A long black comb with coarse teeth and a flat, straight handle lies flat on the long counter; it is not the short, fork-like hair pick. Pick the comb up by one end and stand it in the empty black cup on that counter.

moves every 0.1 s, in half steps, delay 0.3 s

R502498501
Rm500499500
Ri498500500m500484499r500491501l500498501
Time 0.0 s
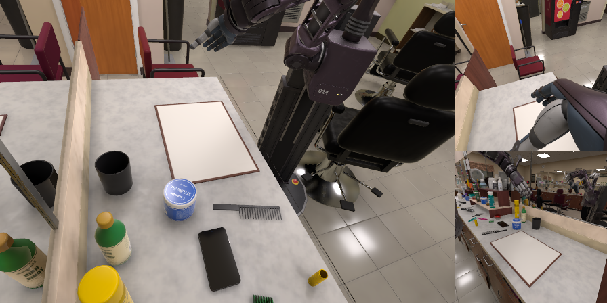C545 R495564406430571498520523595081t513490603i518589604m503590605r489590602l476588586e577516418

Ri496500500m500463488r500464495l502480506
Ri496500500m501453468r502447473l505455497
Ri497500500m502465463r502458456l506449473
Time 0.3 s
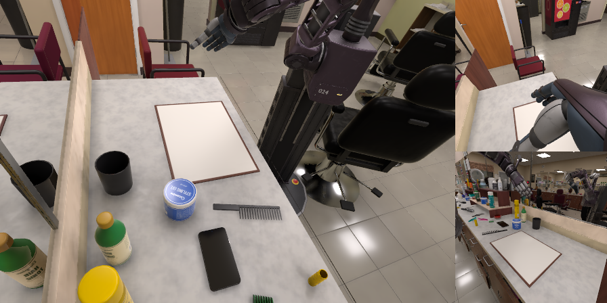C545 R495564406430572498520523595081t513490603i517589604m503585605r489588603l476587586e577516418

Rm501485474r502481463l503469461
Rl501490471
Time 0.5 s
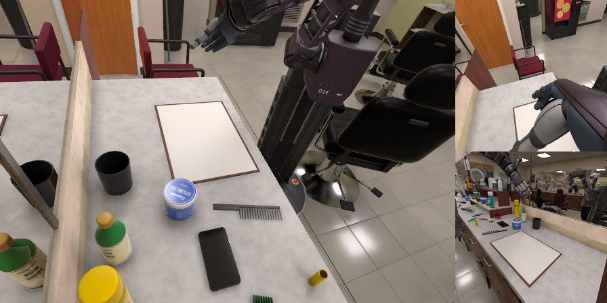C545 R495564406430572498520523595068t513490603i514589604m504551592r489552595l478565591e577516418

Rm500499495l501500489
Rm500500496r500500496l501500495
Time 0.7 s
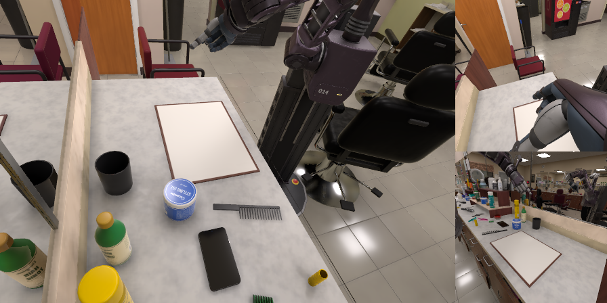C545 R495564406430572498520523595061t513490603i513589604m505537569r491534563l482532564e577516418

R504500502r500500498l501500498
R503502499503496499500r500500498l500500498
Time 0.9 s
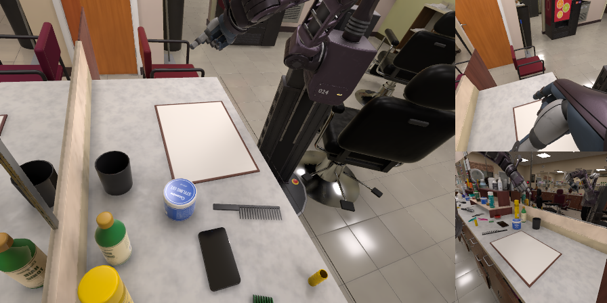C545 R495564406430572498520523595060t513489603i513589604m505536566r491533559l482532554e577516418

R501504498507490494500
R498510495511482490500e498504495
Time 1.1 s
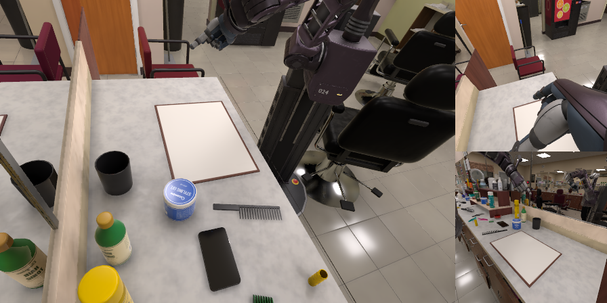C545 R495564406430572498520523595061t513489603i513589604m505537563r491533556l482532551e577516418

R497514492516474485500e498506490
R496520489522466482500e500510487
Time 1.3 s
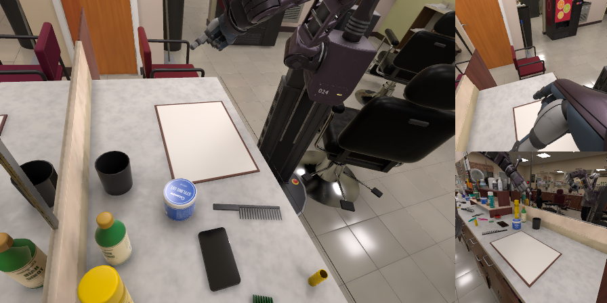C545 R495565406431573497518521596061t513489603i513589604m505537563r492533556l482532551e577516418

R497524488528460478500e497510488
R494530484532452473500e496512485
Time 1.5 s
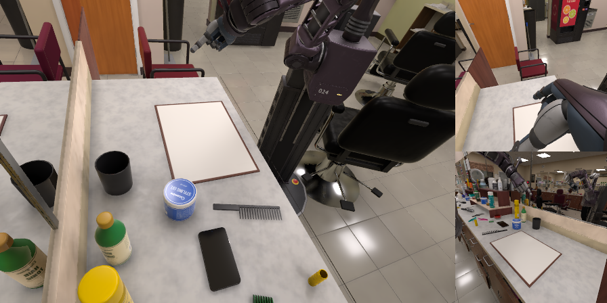C545 R494566405435576496511515598061t513489603i513589604m505537563r492533556l482532551e577517417

R493534481536446470500e495512482
R491540481541438469500e496516480
